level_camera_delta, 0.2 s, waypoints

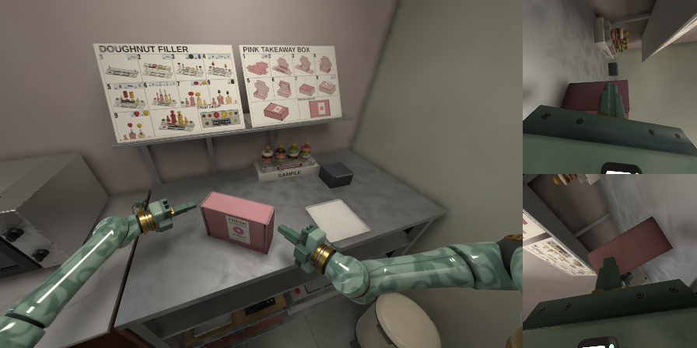R 65 439 334, -66 14 74, -11 95 -29, 0. L -237 431 428, 75 15 64, 33 -93 -17, 0. Base. Head -18 35. Camera 557, 0 57 82, 100 0 0

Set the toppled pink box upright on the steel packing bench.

R496515508500500500500 L511516507508499489501 B500500500
